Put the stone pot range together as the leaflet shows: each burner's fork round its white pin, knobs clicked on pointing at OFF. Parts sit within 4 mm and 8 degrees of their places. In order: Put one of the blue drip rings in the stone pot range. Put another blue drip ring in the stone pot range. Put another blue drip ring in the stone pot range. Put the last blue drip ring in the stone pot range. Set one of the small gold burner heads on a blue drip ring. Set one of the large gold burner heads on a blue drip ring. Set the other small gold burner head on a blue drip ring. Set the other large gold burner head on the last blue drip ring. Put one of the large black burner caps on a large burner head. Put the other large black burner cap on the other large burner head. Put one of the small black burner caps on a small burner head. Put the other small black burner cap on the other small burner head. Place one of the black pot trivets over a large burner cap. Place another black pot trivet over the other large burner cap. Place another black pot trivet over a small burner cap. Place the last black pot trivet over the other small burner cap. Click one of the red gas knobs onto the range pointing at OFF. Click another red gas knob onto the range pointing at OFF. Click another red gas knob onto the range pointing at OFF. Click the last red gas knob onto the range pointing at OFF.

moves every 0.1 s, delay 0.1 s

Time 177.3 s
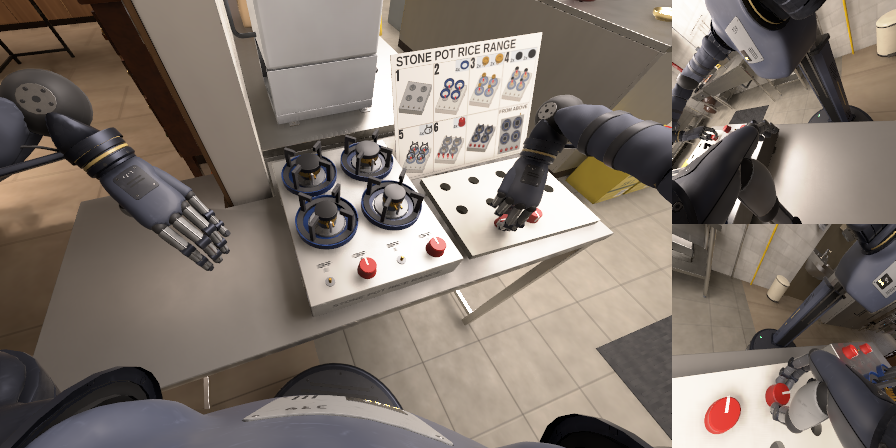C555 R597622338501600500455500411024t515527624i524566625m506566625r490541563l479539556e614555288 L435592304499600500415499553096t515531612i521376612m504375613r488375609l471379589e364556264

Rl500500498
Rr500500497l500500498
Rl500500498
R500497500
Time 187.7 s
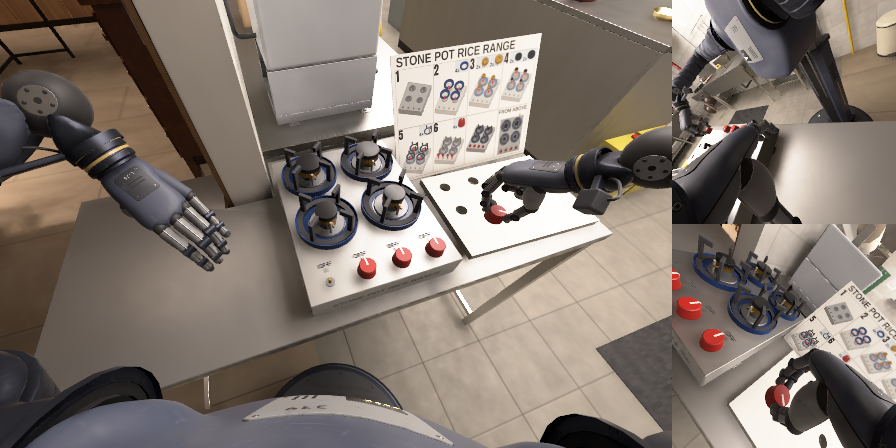C555 R576602328501600501434500575024t515526624i524564625m506566625r490542556l478542551e637547244 L435592304499600500415499553096t515531612i521376612m504375613r488375609l471379589e364556264

R453496482499463500500e492493531
R453496482499463500500e489491536
R453496482499464501500e487492537
R453497481499464501500
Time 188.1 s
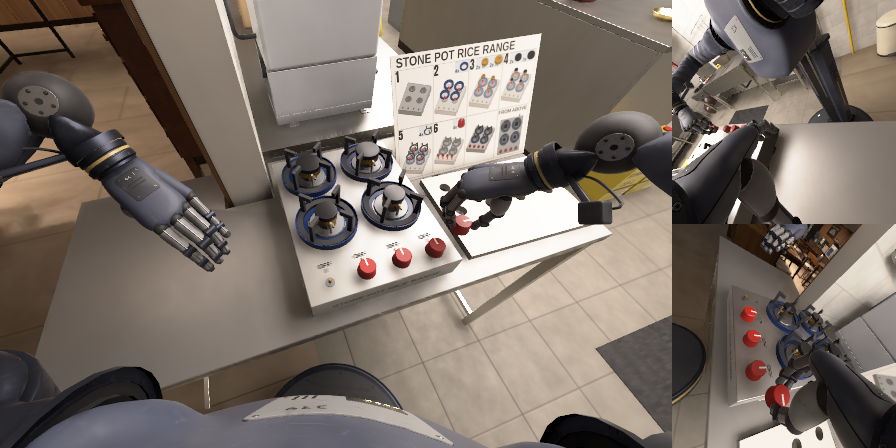C555 R556600320500600501404500529024t515526624i524564625m506566625r490542556l478542551e634544256 L435592304499600500415499553096t515531612i521376612m504375613r488375609l471379589e364556264

R453497482499463500500
R454497482500463500500
R454497482500464501500e468495547
R453497482499464501500
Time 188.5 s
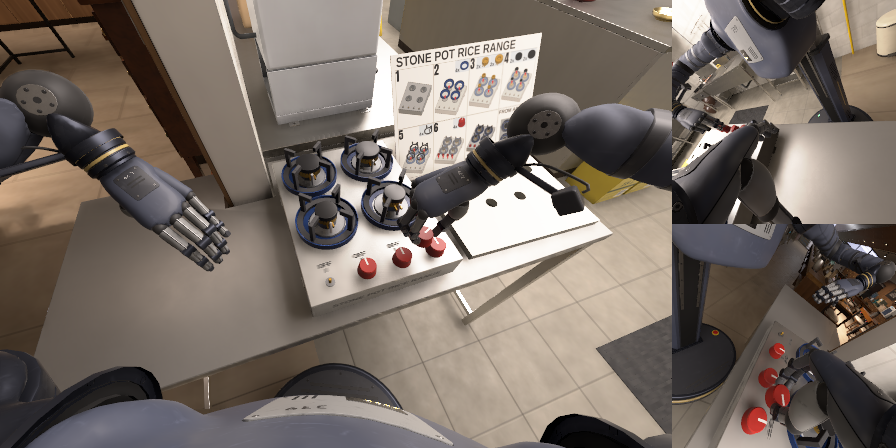C555 R536599312500600501403500474024t515526624i524564625m506566625r490542556l478542551e625542274 L435592304499600500415499553096t515531612i521376612m504375613r488375609l471379589e364556264

R453497482500464500500
R454499481500464500500
R454500482500464500500e445501542
R455502483500464500500e439500538
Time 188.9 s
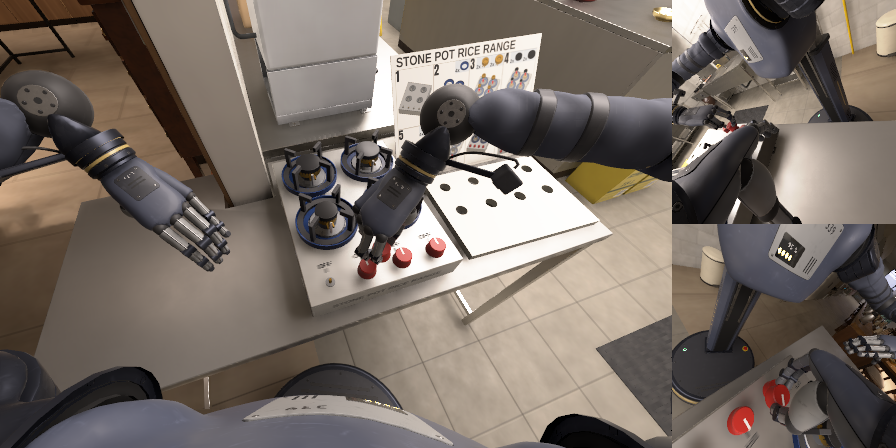C555 R516598304500600500431500428024t515526624i524564625m506566625r490542556l478542551e606542295 L435592304499600500415499553096t515531612i521376612m504375613r488375609l471379589e364556264

R458504483500467500500
R463507485500471500500
R474510489500479501500
R485511494500487501500
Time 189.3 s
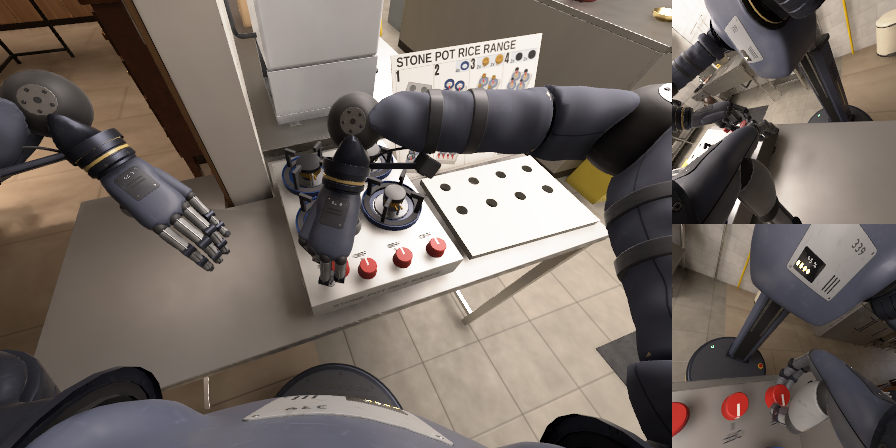C555 R499600298500600500472500404024t515526624i524564625m506566625r490542556l478542551e581543308 L435592304499600500415499553096t515531612i521376612m504375613r488375609l471379589e364556264

R494507497500494500500
R499502499500498500500
hold
R500500500
R500501500
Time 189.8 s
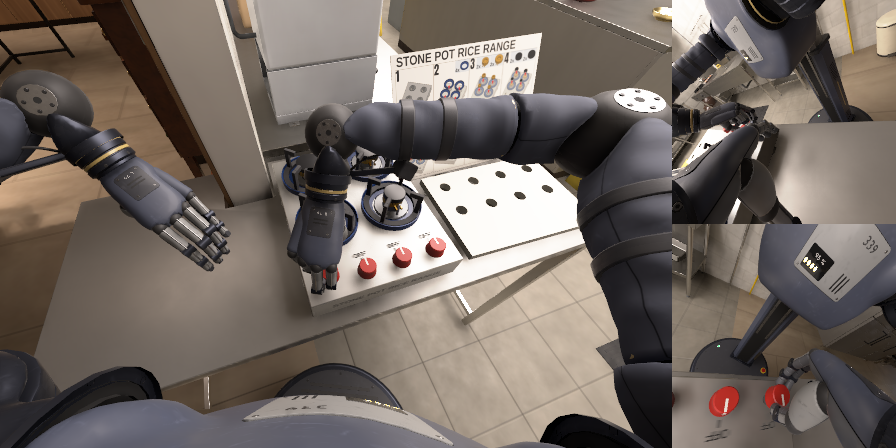C555 R496602297500600500480500402024t515526624i524564625m506566625r490542556l478542551e574546311 L435592304499600500415499553096t515531612i521376612m504375613r488375609l471379589e364556264

R501504500499500501500
R502507499497500502500e504504499
R502509499 Le500499500
R501508500
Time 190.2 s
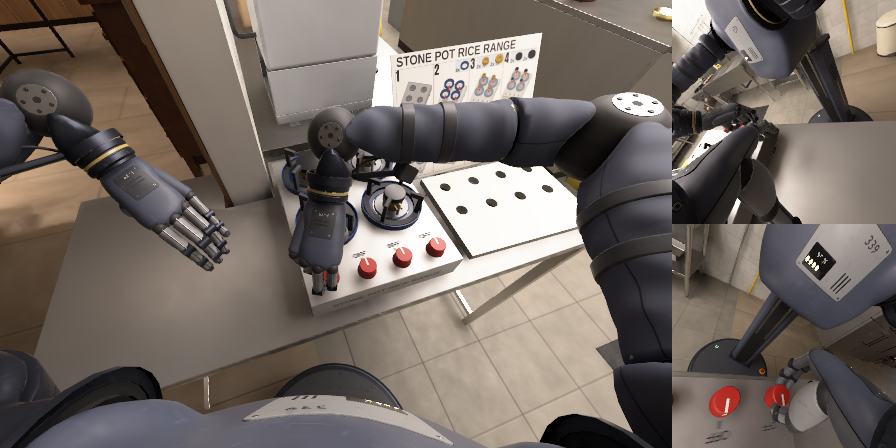C555 R496604296498600498480497402024t515526624i524564625m507566625r490542556l478542551e575547311 L435591304499600500415499553096t515531612i521376612m504375613r488375609l471379589e364556264

R500509500
R500510500
R500508500
R500509500
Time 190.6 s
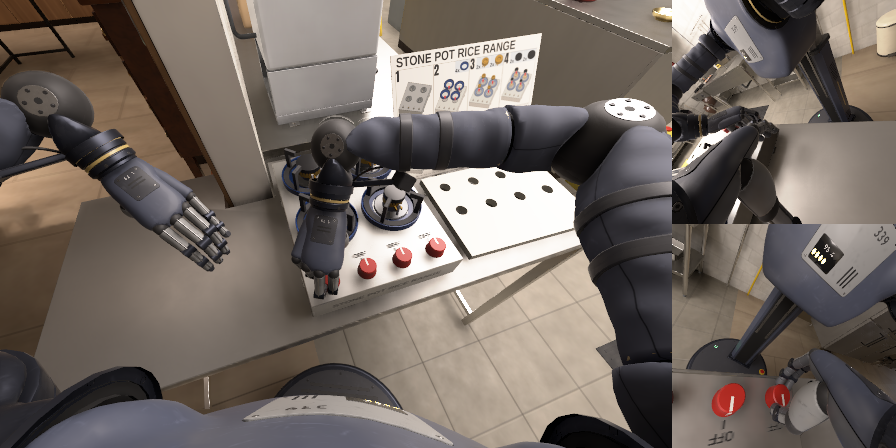C555 R496608296498600497480497402024t515526624i524564625m507565625r490542556l478542551e575549311 L435592304499600500415499553096t515531612i521376612m504375613r488375609l471379589e364556264

R500512500
R500514500
hold
hold
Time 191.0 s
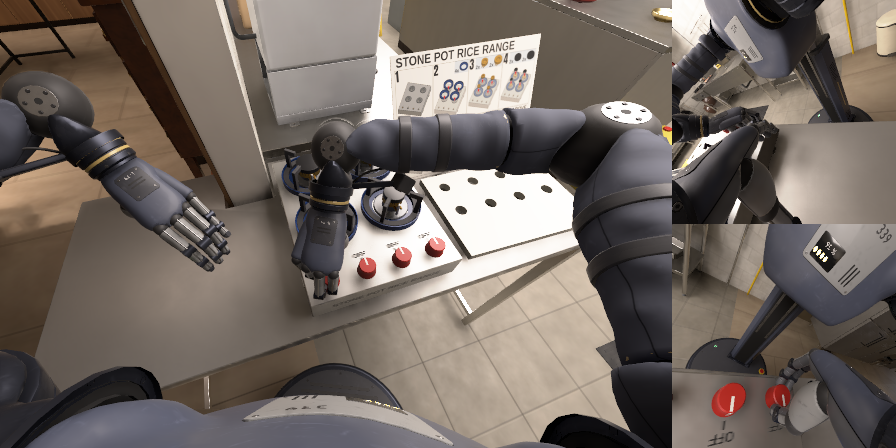C555 R496609297497600497480497402024t515525624i523563625m507565624r490542556l478542551e574550311 L435592304499600500415499553096t515531612i521376612m504375613r488375609l471379589e364556265

R500507501
R500502501
R500499500
R500497500
R500497500
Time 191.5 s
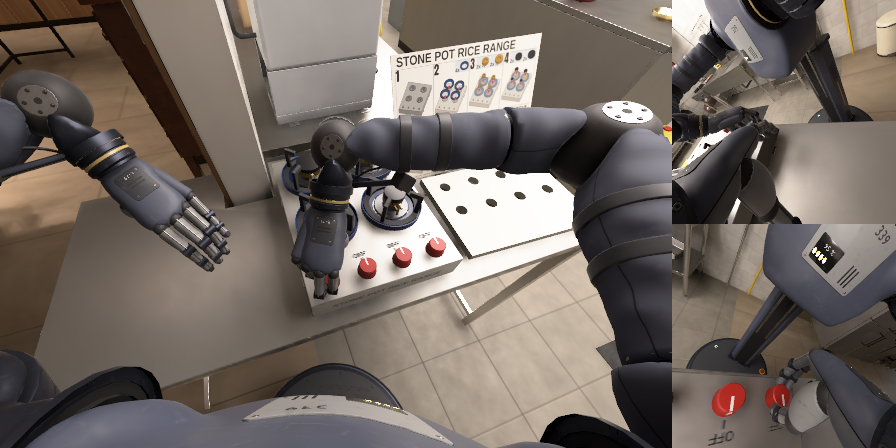C555 R496608296498600497480497402024t515525624i524564625m507565625r490542556l478542551e575549311 L435592304499600500415499553096t515531612i521376612m504375613r488375609l471379589e364556264

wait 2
R500497500t501512497i499493498m499493497
Rt499500500i500499500m500499500
Rt500498500i500501500m500502500
Rt500498500i500503500m501503500
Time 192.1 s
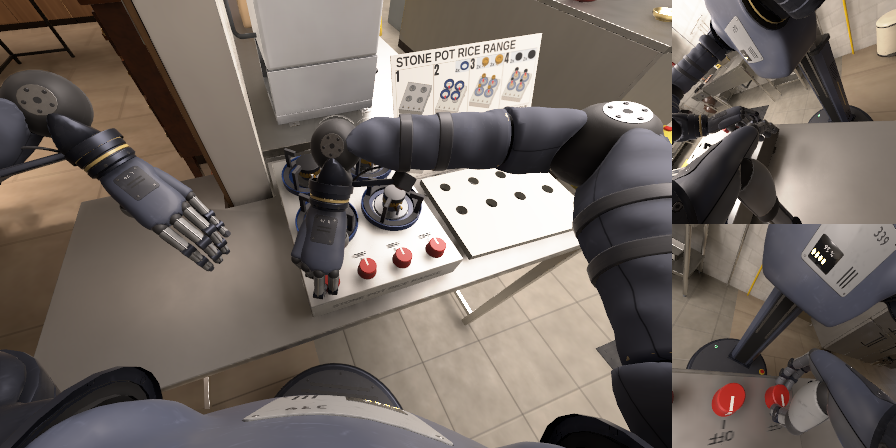C555 R496608296498600497480497402025t515525624i524565626m506566625r490542556l478542551e575549310 L435592304499600500415499553096t515531612i521376612m504375613r488375609l471379589e364556264

Rt500497500i500504500m500504500
R500498500t500493500i500509500m500508500r500499502l500499501
R500491499t500493500i500509500m500508500r501497503l501498505
R503484500t500496500r500499506l500499504
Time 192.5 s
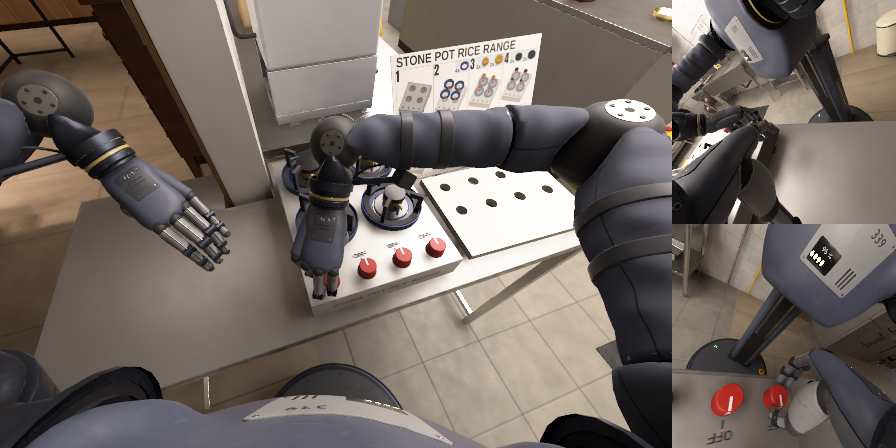C555 R496606296498600497480497402038t515519624i524572626m507573626r490542557l478541551e575549311 L435592304499600500415499553096t515531612i521376612m504375613r488375609l471379589e364556264

R514485504500502500500r500499504l501498504
R527488509500506500500r500500503l500499504e528491491
R540489513500510500500r500500502l501499504e543490484
R548488515500513500500r500500502e550492478
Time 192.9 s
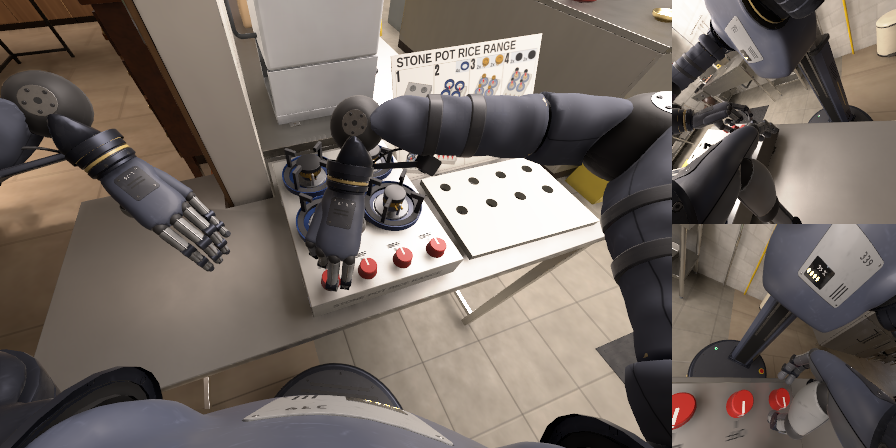C555 R504600299497600497474497403045t515517624i524577626m507576626r490540562l478539557e582546309 L435592304499600500415500553096t515531612i521376612m504375613r488375609l471379589e364556264

R551487516500514499500r500500502e550494474
R551487516500515499500r500500502l500500501e547496471
R550488516500515499500r500500502e543496469
R550489516500515499500e538496468
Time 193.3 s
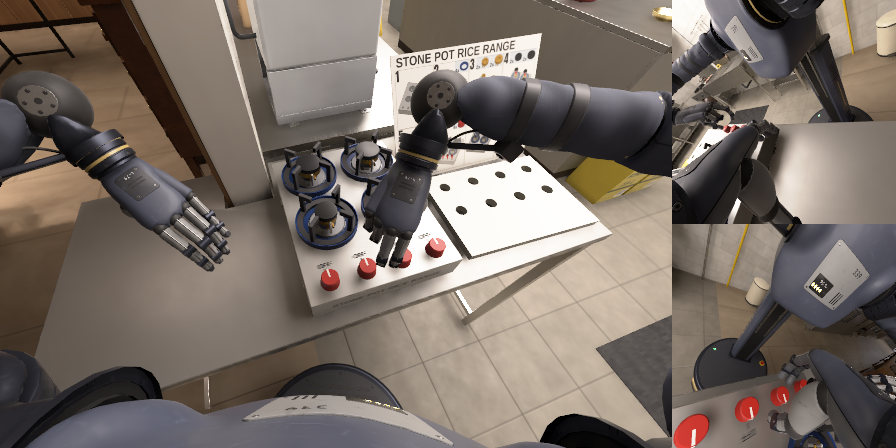C555 R526595306497600498453497412045t515517624i524577626m507576626r490540565l479539559e603543298 L435592304499600500415500553096t515531612i521376612m504375613r488375609l471379589e364556264

R551489516501516499500e534497467
R551488516501516499500e530499468
R551488517500516499500e525499470
R551489517500515498500e520498473
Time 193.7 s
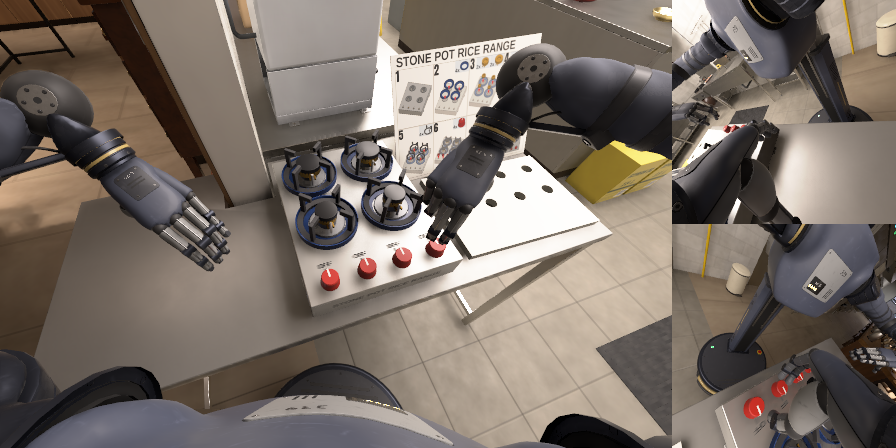C555 R548590313498600500434498425045t515517624i524577626m507576626r490540566l479539559e618542283 L435592304499600500415500553096t515531612i521376612m504375613r488375609l471379589e364556264

R550489517500515498500e518498473
R549489516500515499500e514498477
R548490515500514499500
R544490514500513499500
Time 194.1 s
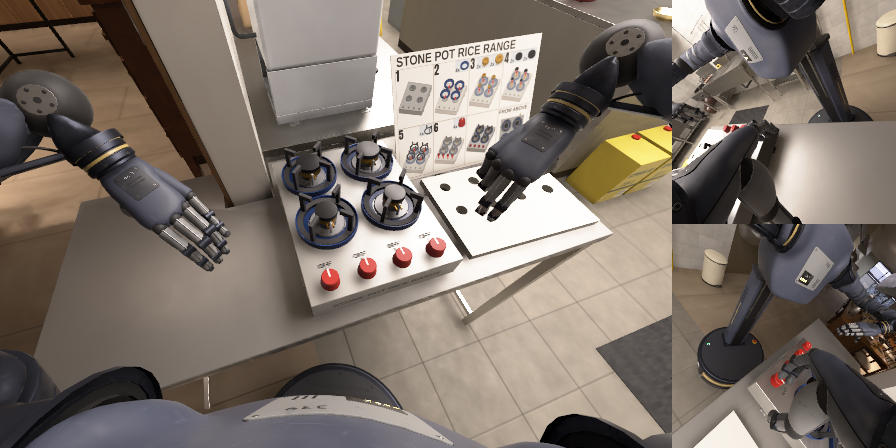C555 R570584320499600500419499442045t515517624i524577626m507576626r490540566l479539559e626541272 L435592304499600500415500553096t515531612i521376612m504375613r488375609l471379589e364556264

R534493512500510499500
R523497508500506499500
R511499504
hold
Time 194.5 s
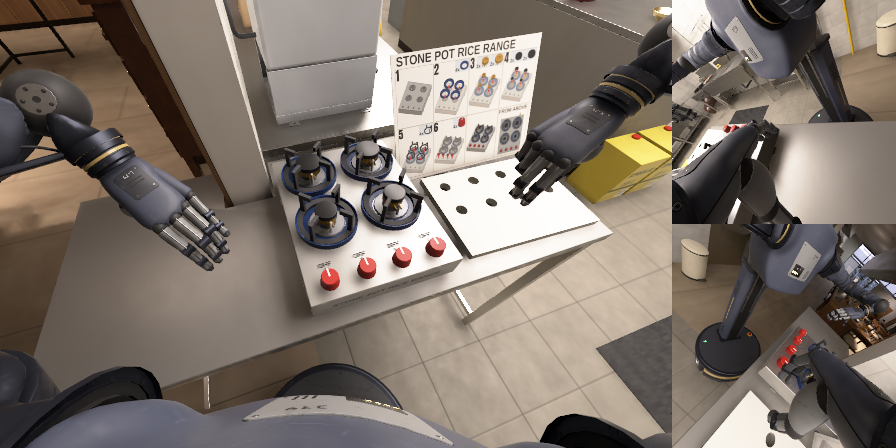C555 R583582325499600500412499453045t515517624i524577626m507576626r490540566l479539559e629542267 L435592304499600500415499553096t515531612i521376612m504375613r488375609l471379589e364556264

R500500500
hold
hold
hold
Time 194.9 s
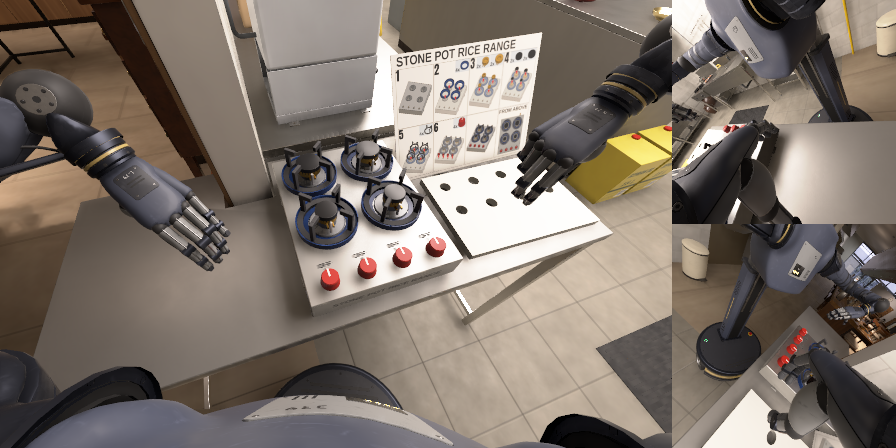C555 R584582325500600500412500453045t515517624i524577626m507576626r490540566l479539559e629542267 L435592304499600500415499553096t515531612i521376612m504375613r488375609l471379589e364556264

hold
hold
hold
hold
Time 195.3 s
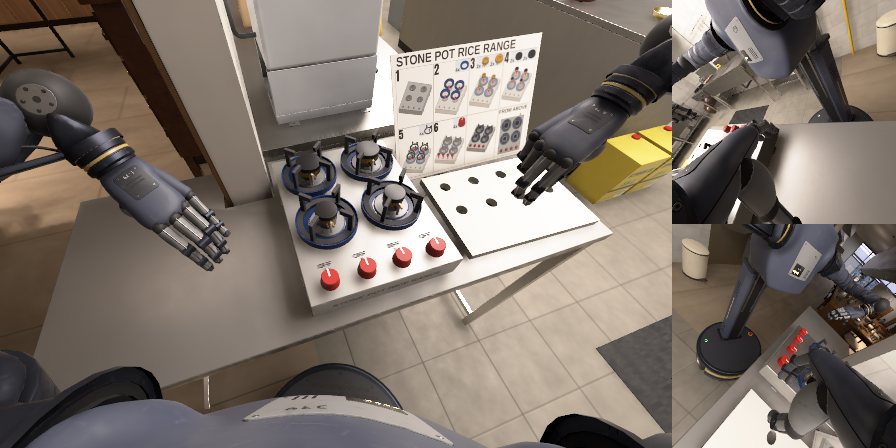C555 R584582325500600500412500453045t515517624i524577626m507576626r490540566l479539559e629542267 L435592304499600500415499553096t515531612i521376612m504375613r488375609l471379589e364556264

done
